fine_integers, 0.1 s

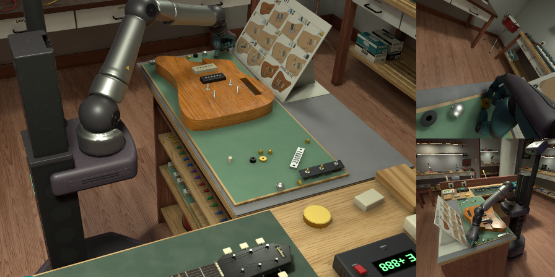R 636 421 865, 0 0 -100, 69 72 0, 17, tips 16 24 106, 17 70 107, 6 44 75, -10 41 66, -21 39 59. Base. Camera -184 -1321 1831, 33 74 -58, 92 -39 2
63612,42125,86463,11705,29151,5,1743,1639,2435,10627,1714,7004,10722,625,4352,7475,-1000,4075,6573,-2077,3891,5943,0,0,0

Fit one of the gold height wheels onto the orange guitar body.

63597,42084,86352,11704,29154,-30,1064,1739,2936,10627,1709,6610,10802,626,4356,7502,-1006,4071,6524,-2075,3916,5900,-9,-5,-1
